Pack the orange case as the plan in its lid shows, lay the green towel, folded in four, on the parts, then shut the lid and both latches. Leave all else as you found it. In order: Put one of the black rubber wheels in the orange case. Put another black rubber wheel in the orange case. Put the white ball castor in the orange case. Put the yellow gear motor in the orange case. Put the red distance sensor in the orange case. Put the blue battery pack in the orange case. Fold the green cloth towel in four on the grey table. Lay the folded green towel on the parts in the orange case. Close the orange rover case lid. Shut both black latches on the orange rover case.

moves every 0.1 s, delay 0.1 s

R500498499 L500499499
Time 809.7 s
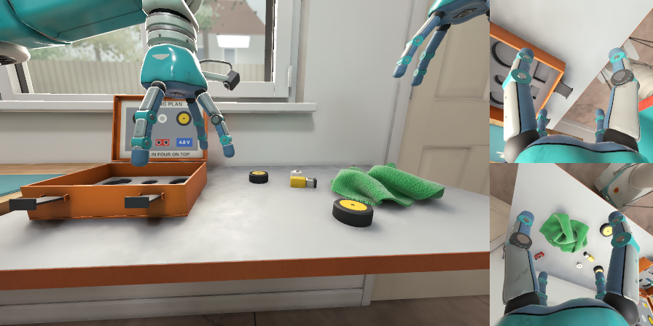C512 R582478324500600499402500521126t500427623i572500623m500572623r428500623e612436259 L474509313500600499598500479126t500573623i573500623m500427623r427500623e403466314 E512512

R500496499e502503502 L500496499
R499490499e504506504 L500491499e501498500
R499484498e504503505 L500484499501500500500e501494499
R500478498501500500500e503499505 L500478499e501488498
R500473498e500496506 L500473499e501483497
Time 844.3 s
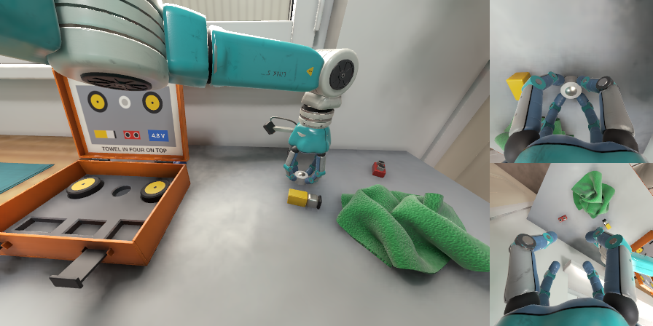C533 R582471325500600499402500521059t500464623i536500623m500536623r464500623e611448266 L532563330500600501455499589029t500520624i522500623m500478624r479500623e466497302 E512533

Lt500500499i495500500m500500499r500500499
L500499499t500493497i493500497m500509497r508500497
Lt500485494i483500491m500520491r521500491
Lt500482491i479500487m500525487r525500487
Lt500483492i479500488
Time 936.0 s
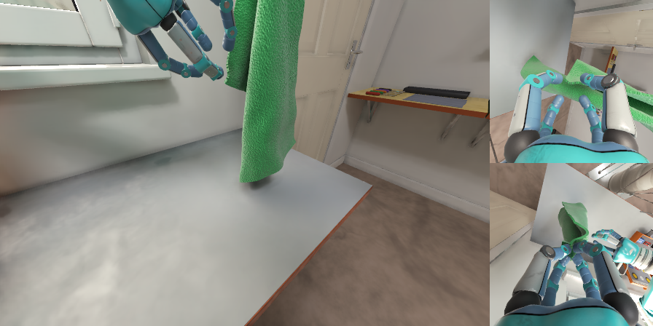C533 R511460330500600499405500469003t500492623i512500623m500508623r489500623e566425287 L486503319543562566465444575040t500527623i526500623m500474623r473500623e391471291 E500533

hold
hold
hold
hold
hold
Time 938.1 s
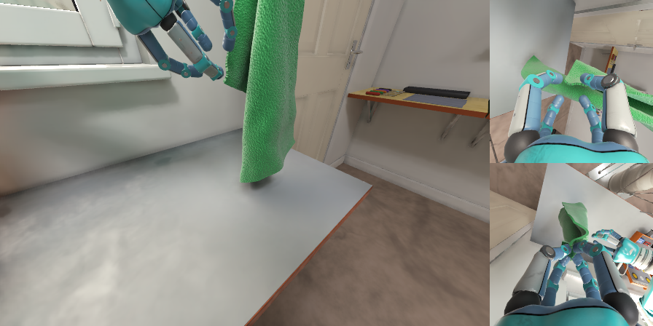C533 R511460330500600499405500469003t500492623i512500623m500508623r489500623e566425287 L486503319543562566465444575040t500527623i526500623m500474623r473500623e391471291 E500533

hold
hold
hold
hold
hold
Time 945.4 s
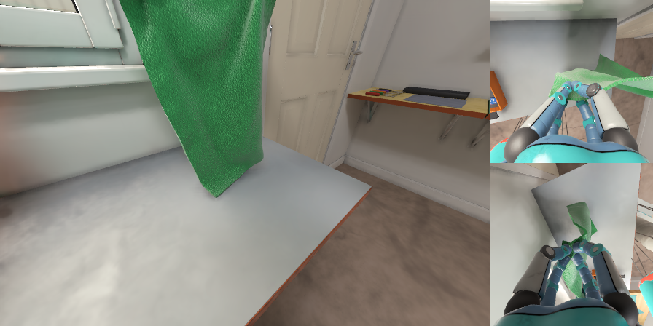C533 R504472350489599513460508409002t500492623i512500623m500508623r489500623e560437293 L463479327501596529518471594004t500508624i505500627m500490627r490500625e395441287 E500533

R497502505503492500500 L496488501493503509500e515489502
R498502504502494500500 L497491501494502507500e513488500
R499501502502495500500 L498493500496501505500e509490499
R499500501 L499495500498500503500e505493498
hold
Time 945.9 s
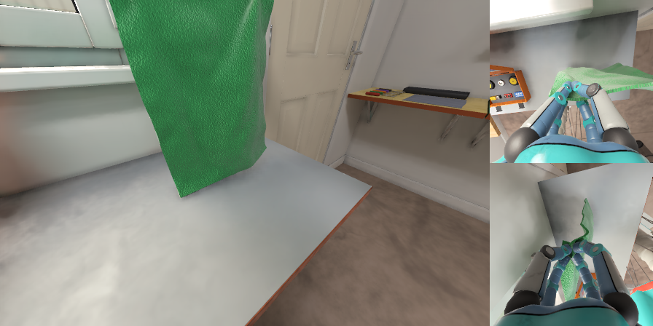C533 R503474353487598516473512404002t500492623i512500623m500508623r489500623e559438294 L460475327488598517526486596004t500508624i505500627m500491626r489500625e402435287 E500533

R500498499500499500500
hold
hold
hold
hold
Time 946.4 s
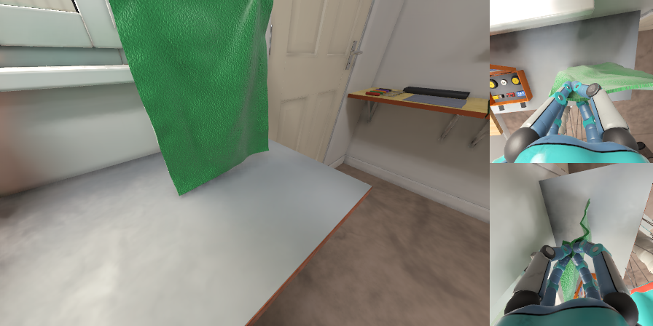C533 R503474353487598516475512404002t500492623i512500623m500508623r489500623e559438294 L460474328487598517526487596004t500508624i505500627m500491626r489500625e403434287 E500533

hold
hold
hold
hold
hold
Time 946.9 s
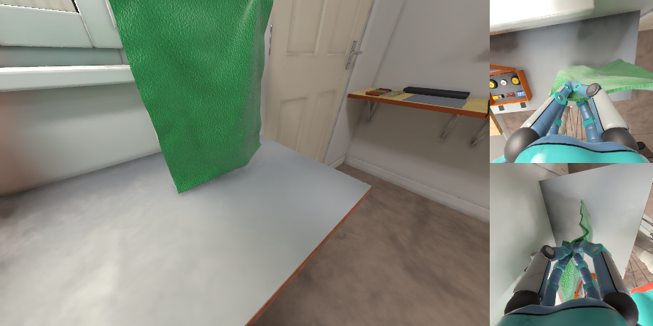C533 R503474353487598516475512404002t500492623i512500623m500508623r489500623e559438294 L460474328487598517526487596004t500508624i505500627m500491626r489500625e403434287 E500533

hold
hold
hold
hold
hold
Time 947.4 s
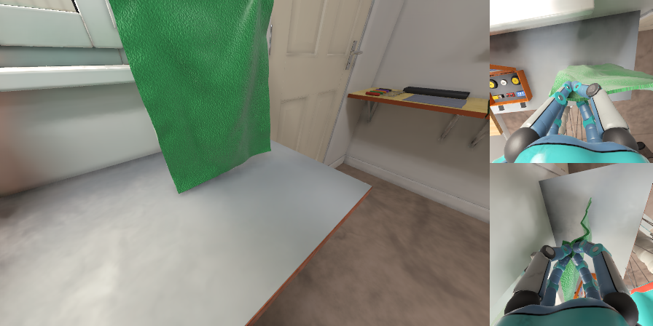C533 R503474353487598516475512404002t500492623i512500623m500508623r489500623e559438294 L460474328487598517526487596003t500508624i505500627m500491626r489500625e403434287 E500533

hold
hold
hold
hold
hold
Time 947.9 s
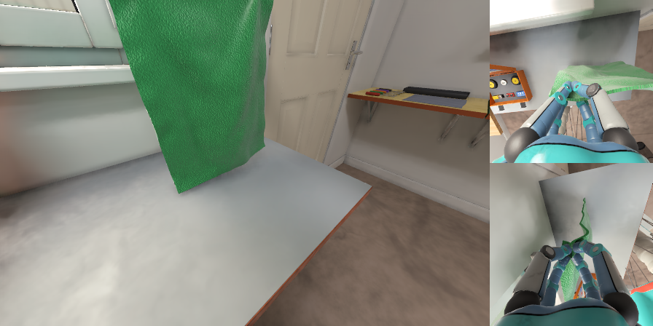C533 R503474353487598516475512404002t500492623i512500623m500508623r489500623e559438294 L460474328487598517526487596003t500508624i505500627m500491626r489500625e403434287 E500533

hold
hold
hold
hold
hold
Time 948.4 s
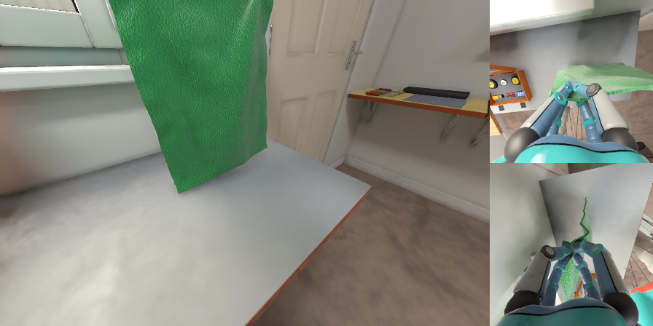C533 R503474353487598516475512404002t500492623i512500623m500508623r489500623e559438294 L460474328487598517526487596003t500507624i505500627m500491626r489500625e403434287 E500533

hold
hold
hold
hold
hold
hold
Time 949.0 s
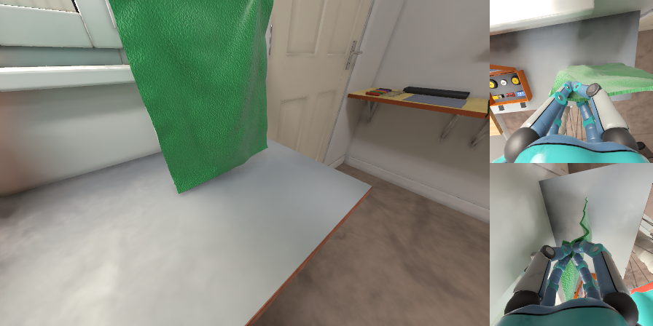C533 R503474353487598516475512404002t500492623i512500623m500508623r489500623e559438294 L460474328487598517526487596003t500507624i505500627m500491626r489500625e403434287 E500533

hold
hold
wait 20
R502506495 L502500495
R506514490500500499500 L505503489
R512518480499500499500 L511508480498500499500
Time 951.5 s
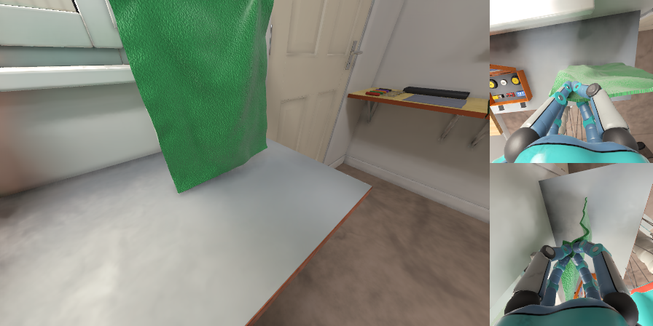C533 R503475352487598516475512404002t500492623i512500623m500508623r489500623e561439294 L460474327487598517526487596003t500507624i505500627m500491626r489500625e403434287 E500533

R517517472498500498500e536499499 L516512471497500498500
R519515467497500497500e534497497 L519514466497500498500
R519515465496500497500e531498496 L519515465496500497500
R518518467496499497500 L518517467496500497500
R518521470496499497500 L517521469496500497500
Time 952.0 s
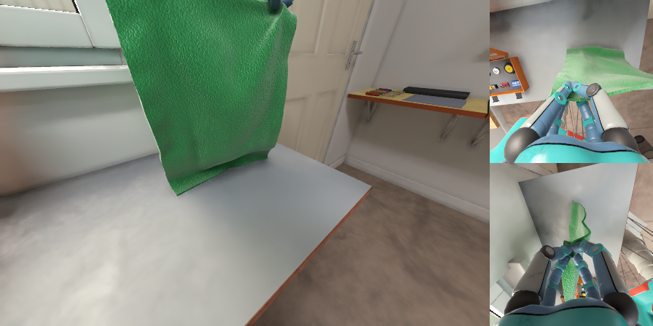C533 R511485338491599513474510404002t500492623i512500623m500508623r489500623e578439294 L469481313490599512525490596003t500507624i505500627m500491626r489500625e404435288 E500533

R517524471496500498500 L516525471497500498500
R516527473497500498500 L515527473497500498500
R515528474498500498500 L515528474497501498500
R515529474498500498500 L514528474498500498500
R515528474497500498500e517509497 L514529474498500498500
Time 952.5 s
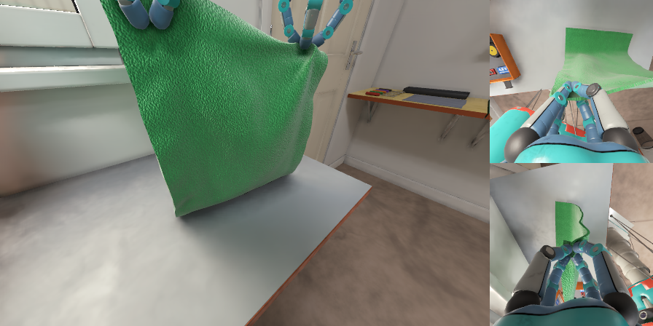C533 R521499323495600507475506403002t500492623i512500623m500508623r489500623e591443292 L478495297495600507525495597003t500507624i505500627m500491626r489500625e408440292 E500533

R515528474497499498500e516506496 L515529473498500498500
R515528474 L515528473497500498500
R515529474498500498500 L514528474497500498500
R515528474497500498500 L514528475i455500459
R514526476 L513526476498500499500
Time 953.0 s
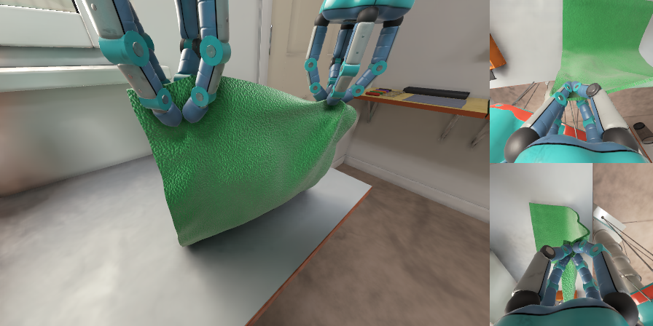C533 R529515309498600503475502403002t500492623i512500623m500508623r489500623e599448290 L486511283498600503525498597003t500507624i504500627m500491626r489500625e417447297 E500533

R511521481498500499500 L511520480498500498500e516510504
R508514486 L507514486
R504506492 L503507492
R501501497 L501502496499500500500
L500499499
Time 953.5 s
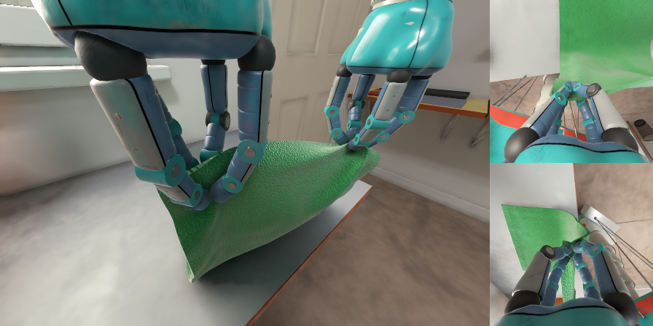C533 R534525300500600500475500403002t500492623i512500623m500508623r489500623e604452289 L491522275500600501525499597003t500507624i504500627m500491626r489500625e425452299 E500533

hold
hold
hold
hold
hold
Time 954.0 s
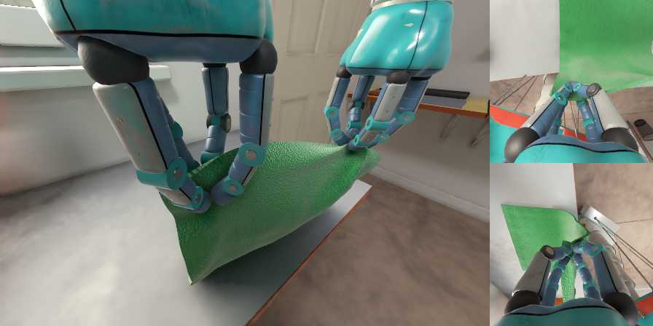C533 R534525300500600500475500403002t500492623i512500623m500508623r489500623e603452289 L491522274500600500525500597003t500507624i504500627m500491626r489500625e425453299 E500533

hold
hold
hold
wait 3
R497501507 L496502507
R492504516500499499500 L492506516
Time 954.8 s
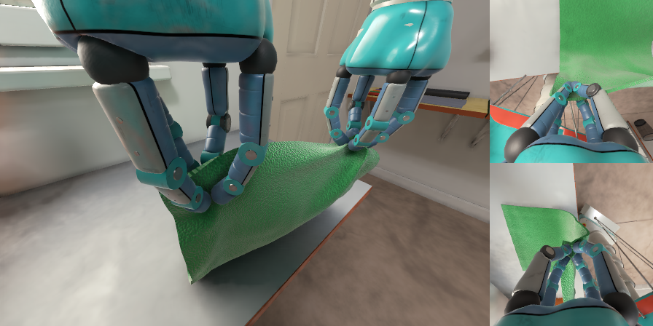C533 R534525300500600500475500403002t500492623i512500623m500508623r489500623e603452289 L491522274500600500525500597003t500507624i504500627m500491626r489500626e425453299 E500533

R486508526 L487511526
R483510534e478509512 L484514533
R482512537e476511512 L482517536
R482513537e474515512 L482518537
R483518535e474518511 L483522535
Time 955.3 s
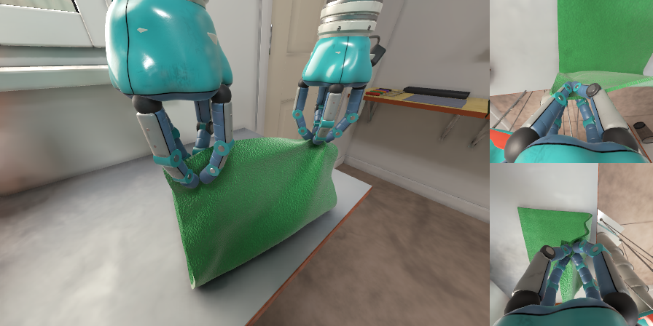C533 R527530315501600500476500403002t500492623i512500623m500508623r489500623e593457295 L484529289500600500525500597003t500507624i504500627m500491626r489500625e414458299 E500533

R484523533 L485526532501499499500
R486529529 L486531528
R488533525501499500500 L488534525
R490535521 L490536521
R491534518 L491535518
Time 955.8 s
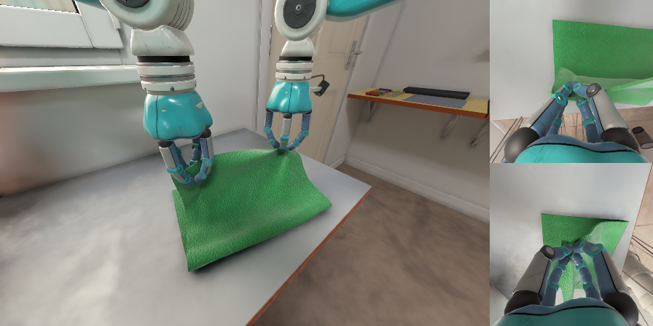C533 R518545332501600499476500403002t500492623i512500623m500508623r489500623e579470300 L476545306500600500524500597003t500507624i504500627m500491626r489500625e407468298 E500533

R493529512e481518501 L494529513
R496523507e487514500 L496523507
R498517503 L499517503
R499515501t500527479i465500470m500466469r536500469 L499514501t500472478i456500460m500541461
R500509500t500516487i475500481m500477481r526500480 L499508500t500483486i468500475m500529474r529500476
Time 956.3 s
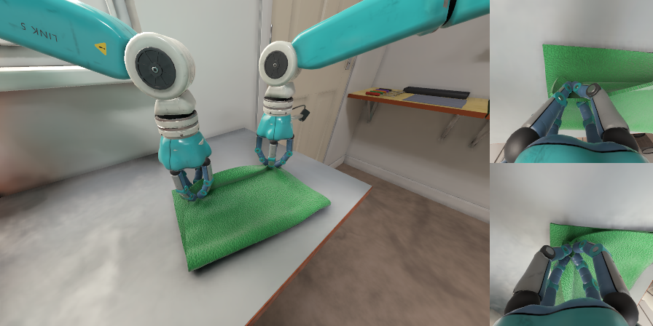C533 R515560338501600500477500403002t500492623i512500623m500508623r489500623e571480300 L473560312500600500524500597003t500507624i504500627m500491626r489500625e408478298 E500533

Rt500494497i499500495m500502496r501500495 L499504499t500506497i493500491m500502492r503500493
Rt500478500i517500500m500521500r482500499 Lt500522500i520500497m500481497r482500498
Rt500475501i521500501m500525501r479500500 Lt500522501i531500498m500477498r479500499
Rt500479501i520500502m500523502r479500501 Lt500522501i533500497m500477499r479500501
Rm500512501r488500501 Lt500509500i528500495m500484499r486500500
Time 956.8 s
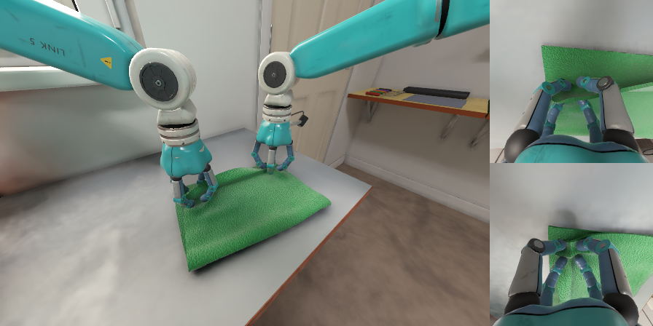C533 R515563339500600500477500403033t500475623i523500622m500521622r478500622e570481300 L472563313500600500524500597032t500524623i515500623m500478623r478500623e408479298 E500533

Rt500498500i508500500m500507501r493500501 Lt500503500i511500498m500489499r491500500
Ri501500500m500501500r498500501 Lt500499500i501500501m500496500r498500500
R501499501t500508498i487500497m500488497r511500497 L499498500t500493499i487500501m500511499r511500498
R501499502t500516495i475500492m500477492r524500492 L498498500t500484495i474500495m500525494r525500492
R501499502t500519493i471500488m500472488r529500488 L497498500t500477490i466500486m500535486r534500484
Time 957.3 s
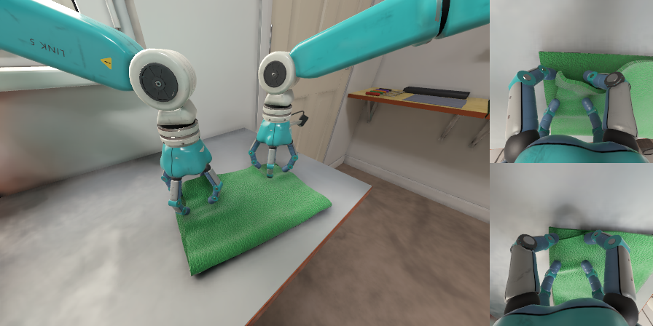C533 R515563339501600500477500403049t500468622i531500622m500530622r468500622e570481300 L472563313500600500524500597052t500531623i535500622m500465622r468500622e408479298 E500533

R501498502t500512497i483500494m500484494r517500494 L497499499t500484493i476500490m500524490r523500490
R502498502t500503501i496500501m500496501r503500501 L497499499t500495500i493500499m500507499r507500500
R502498502t500484506i524500508m500524508r476500508 L496498499t500501503i503500504m500498504r500500504
R502499503t500482505i528500507m500528507r472500507 L496498500t500502503i505500505m500497504r498500504
R502499503t500487503i524500505m500526505r478500505 L497499500i505500504m500497503r498500503
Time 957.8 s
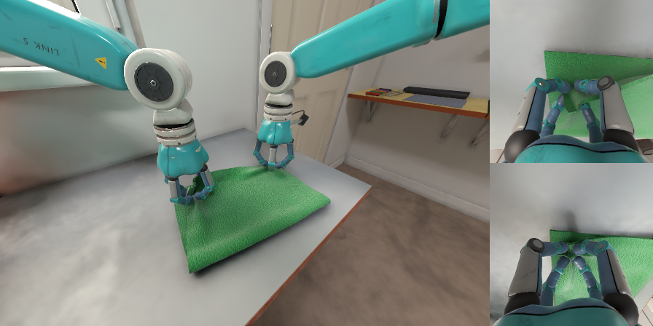C533 R516563340501600500477500403022t500481620i516500619m500516619r484500619e570482300 L471563313500600500524500597015t500516619i511500617m500488618r489500618e406479297 E500533

R501499502t500496501i508500501m500509501r492500501 L497499499t500501501i504500503m500497502r497500502
R501499501 L497499499i503500502m500497502
R501499501i496500499m500499500r501500500 L497499499t500501501i503500501r498500501
R502497502t500498500i498500499m500501500r499500500 L497497500t500501501i503500501m500497501r498500501
R501489501m500500499 L498488499t500505501i506500501m500494501r493500502e498491500
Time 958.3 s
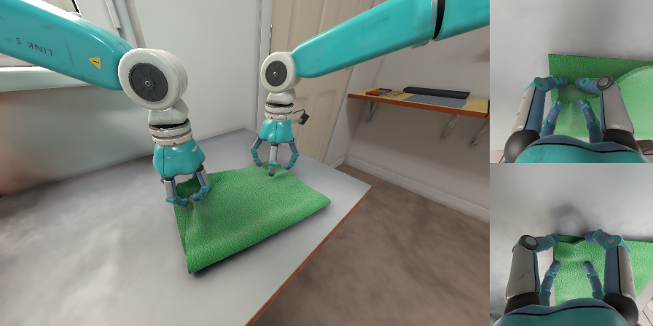C533 R517563342500600500477500403055t500468623i535500624m500536624r465500623e570482300 L469563313500600500524500597021t500518621i517500621m500484621r486500621e405479297 E500533

R501478500500501500500m500499499 L500478499t500512502i513500502m500486502r485500502e500484501
R501467494500504500500m500498500r501500500 L504466501500501500500t500517501i517500501m500482501r481500501
R501463487500509500500m500498500 L511460505500502500500i514500501r484500501
R502472481500523500500e516476499 L525472514500505501500r490500500
R504485476500538501500 L538491522500508501500i504500500m500496500
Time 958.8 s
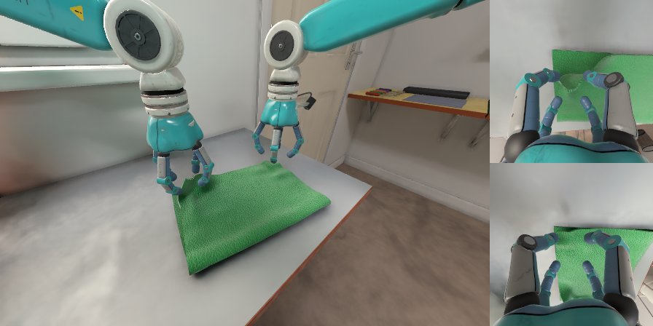C533 R518551340500600500470500405055t500466623i534500623m500535623r465500623e574474300 L471550314500600500525499597053t500534623i533500623m500467623r468500623e405470297 E500533

R505493472500546501500m500499500 L542506524500506500500
R505497469500547500500 L538513522
R504497467500547500500e514490497 L528513516
R504497466499547500500e512489497 L519509511
R504498467499547500500e511491497 L510504505
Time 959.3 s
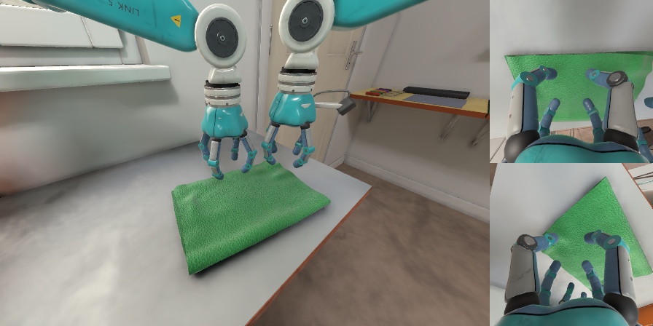C533 R520547325500600501411500454054t500466623i534500623m500534623r466500623e583467299 L490552325500600500533500595059t500536623i537500623m500464623r463500623e426475301 E500533

R501500468500546501500e507495498
R494502468500540501500
R485506467499530500500
R474511470499516500500
R468514475500506500500
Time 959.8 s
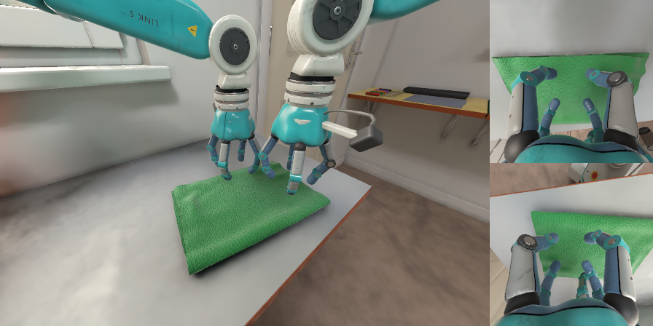C533 R518548308500600500404500527054t500466623i534500623m500534623r466500623e584465299 L492554327500600500533500595060t500536623i537500623m500464623r463500623e429477301 E500533

R472512481
R481507488
R490503493
hold
hold
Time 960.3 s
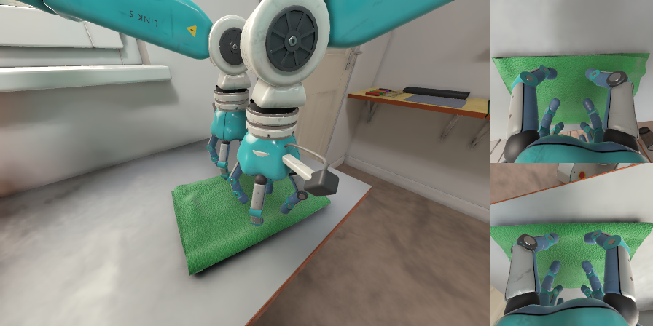C533 R506554299500600500405500532054t500466623i534500623m500534623r466500623e572471301 L492554327500600500533500595060t500536623i537500623m500464623r463500623e429477301 E500533

hold
hold
R500505499 L500505500
R500512498 L500512501
R501518498 L499518501
R501520499e495510500 L500519501
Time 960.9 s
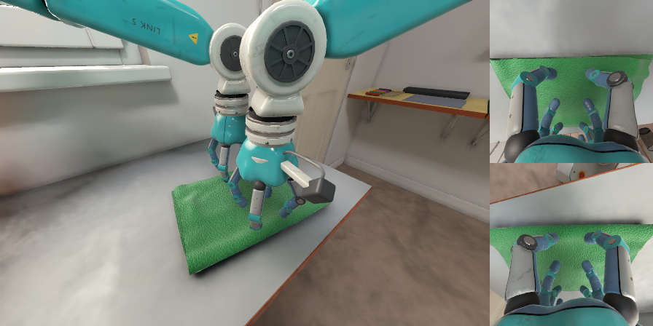C533 R506557299500600500405500532054t500466623i534500623m500534623r466500623e572473301 L492557327500600500532500595060t500536623i537500623m500464623r463500623e429479301 E500533

R501518498e495508500 L500517500
R500512499501500500500e497507500 L500512499
R500506499e499507499 L500506499
R501505499e499506499
Rt500504500i497500500m500496500r504500500 Lt500496500i496500500m500504500r504500500
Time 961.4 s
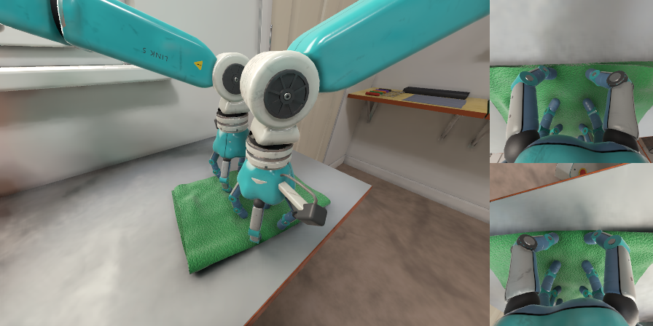C533 R506564299500600501405499532054t500466623i533500623m500533623r466500623e570476301 L492564328500600500533500595059t500536623i537500623m500464623r463500623e431483300 E500533

Rr505500500 Lt500495500i495500500
Rt500505500 Lt500495500r505500500
Rt500504500i496500500m500496500r505500500 Lt500495500i495500500m500504500
Rt500504500i496500501r505500500 Lt500495500i495500500m500504500r505500500
Rt500504500m500496500 Lt500495500i495500500m500504500
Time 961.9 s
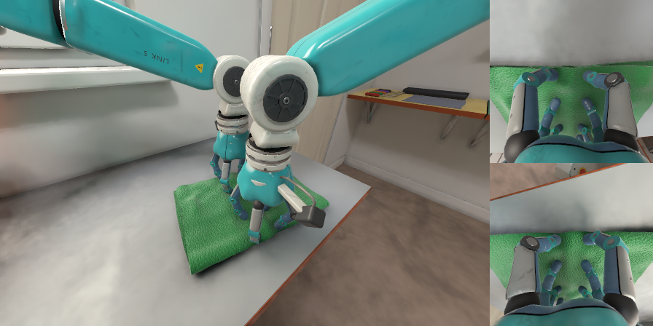C533 R506564299499600501405499532047t500471623i531500622m500531623r468500623e570477301 L492564328500600500533500595052t500531623i533500623m500466623r466500623e431484300 E500533

Rt500504500i496500501r505500500 Lt500495500i495500500m500504500r505500500
Rt500504500i496500500m500496500r505500500 Lt500495500i495500500m500504500r505500500
Rt500504500i495500500m500496500r506500500 Lt500495500i495500500m500505500r505500500
Rt500504500m500501500r501500499 Lt500495500i495500500m500499500r506500500
Rt500504500i496500500m500501500 Lt500495500i495500500m500499500
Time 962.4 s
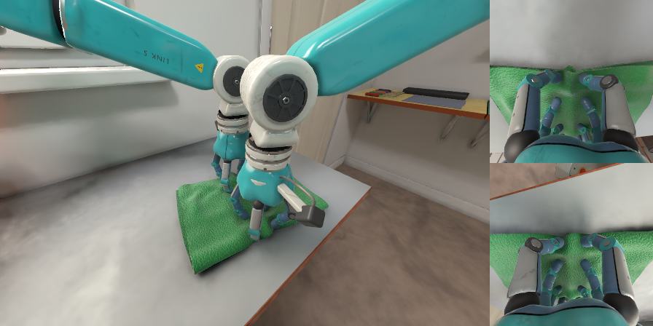C533 R505564299499600501405499532040t500476623i526500623m500530623r470500624e570477301 L492564327500600500533500595044t500525623i528500623m500467623r467500623e431484300 E500533

Rt500504500i496500500 Lt500495500i495500500r506500499
Rt500504500i496500500r500500501 Lt500495500i495500500r507500499
Rt500504500r499500500 Lt500495500i495500500
Rt500504500i496500500 Lt500495500i495500500
Rt500504500 Lt500494500i495500500r506500500
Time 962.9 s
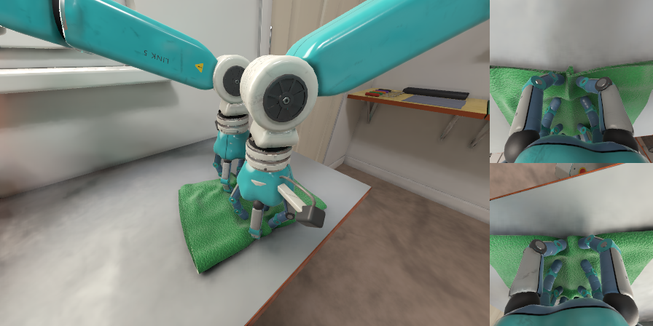C533 R506564299499600501405499532036t500481623i522500623m500531623r469500623e570477301 L492564328500600500533500594038t500518623i522500623m500466623r470500624e431484300 E500533

Rt500504500i496500500 Lt500494500i494500500
Rt500504500i496500500r499500500 Lt500494499r506500499
Rt500504500i495500500m500501500 Lt500493499i493500499r508500499
Rt500504500i499500500r499500501 Lt500499499i493500499
Rt500504500r499500501 Lt500500499i498500499
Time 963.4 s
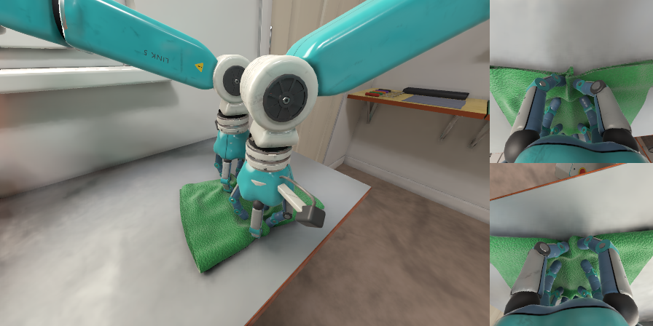C533 R505564299499600501405499532031t500487623i521500623m500531623r467500622e570477301 L492564328500600500533499595032t500512624i519500624m500466623r473500624e431483300 E500533

Rt500504501m500501501 Lt500488494i484500492m500515496r517500493
Rt500504500 Lt500478487i471500481m500530488r530500483
L498504500t500472480i463500471m500538479r538500474
Rt500510494i484500493m500485495r516500495 Li467500473m500530482r531500478
Rt500519487i471500483m500469487r531500487 Li467500474m500522487r527500480
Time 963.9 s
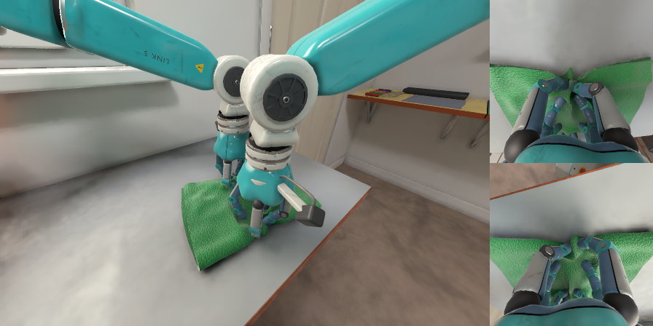C533 R505564299499600501405499532029t500491623i521500623m500534623r466500623e570477301 L493564327500600500533500594011t500507622i512500621m500482618r486500619e431484300 E500533

Rt500524480i463500473m500461478r540500478
Rt500523482i466500475m500470482r530500483 Lt500476482m500518490
Rm500475486r523500487 Lm500518489
Lm500519489
hold
Rt500523482i467500476m500476485r523500486
Lr527500480
Lm500519488
Rt500524482
Ri467500475
hold
Ri466500475m500475484
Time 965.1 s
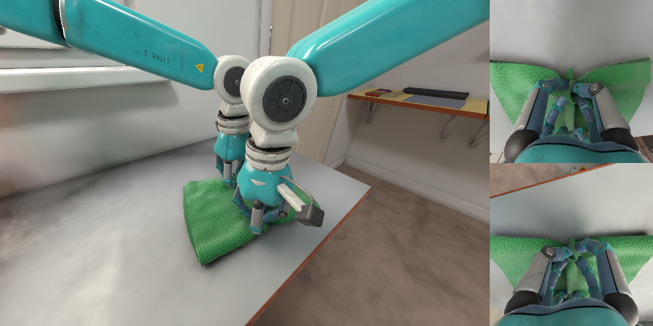C533 R505564299499600501405499532008t500495622i515500621m500517619r483500618e570477301 L493564327500600500533500594008t500507622i512500621m500486617r486500619e431484300 E500533

Rr523500485
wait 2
Ri466500474
R502500496 L497499502
R502492496 L497491502
R502480496r523500485 L496480502i467500473
R501467496t500525481 L496466502t500475481
R501459495499499499500r523500485 L496457501501498500500
R501455495499497499500 L496453501501497500500r527500480
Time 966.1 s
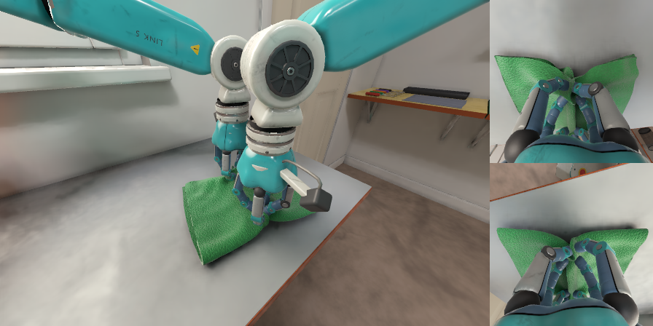C533 R506556299499600501405499532007t500495622i515500622m500516619r484500618e572472300 L492557326500600500533500594006t500507622i512500621m500487617r486500619e429479300 E500533

R502455495499495500500 L494453500500495501500
R502454496499493500500i465500473e506470496 L491453499500493501500
R502454496499491499500 L489454497501490501500
R501455495499489499500m500475484 L487454495501488500500
R502458495499485499500 L484456492500485500500
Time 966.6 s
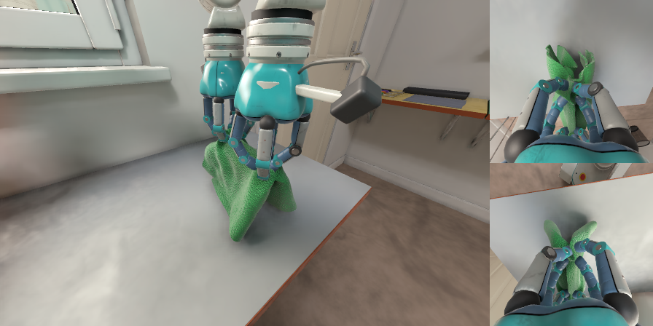C533 R506533299499600501403499522007t500495622i515500622m500516619r485500618e575457299 L490533325500600500523500597006t500507622i512500621m500487617r486500619e423465300 E500533

R502461497500480499500t500526480r523500485 L480460488500479501500i466500473
R501466498500475499500 L476465484500474501500
R500474499499471499500r523500484 L473473480500470501500r527500480
R499483500499471499500t500527479m500475483 L474482479500471501500t500475481i466500472
R500492501500477499500i465500472r523500484 L480491483500477501500
